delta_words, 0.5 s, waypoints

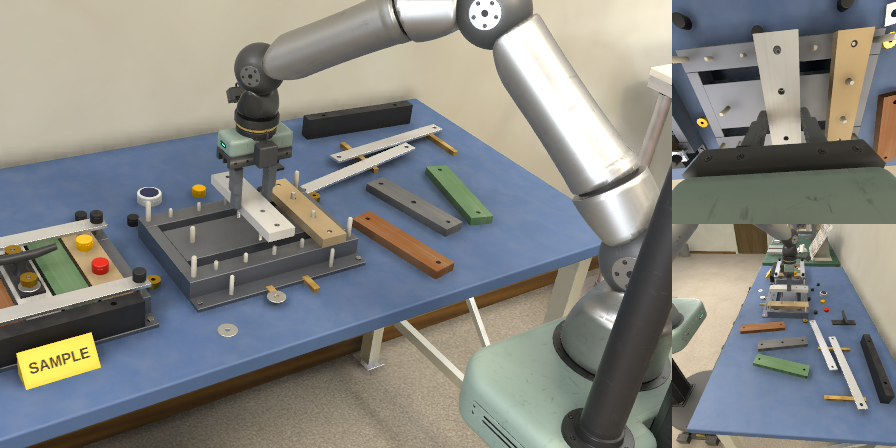R -57 716 1228, 0 100 0, 84 -1 55, 46. Base. Camera 1592, 6 52 85, 99 -11 0

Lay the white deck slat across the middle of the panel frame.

R down 22 close 13
